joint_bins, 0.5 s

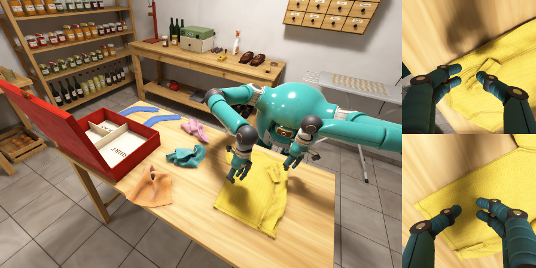R joints 128 52 -81 79 103 -92 -104, 590 -106 74, -1 1 -100, -93 37 1, 23, tips 0 -21 146, 12 20 146, -12 19 147. L joints 138 61 -85 120 -68 84 64, 406 74 85, -1 0 -100, 92 -39 0, 23, tips 0 20 145, 12 -19 146, -12 -20 147. Torso joints 335. Base. Camera 1116 -7 714, -68 -37 -63, -51 86 5

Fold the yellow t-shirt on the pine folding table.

126 106 125 67 125 124 49 46 128 128 128 128 128 128 128 128 128 137 109 124 119 131 123 189 45 128 128 128 128 128 128 128 128 128 126 128 128 128
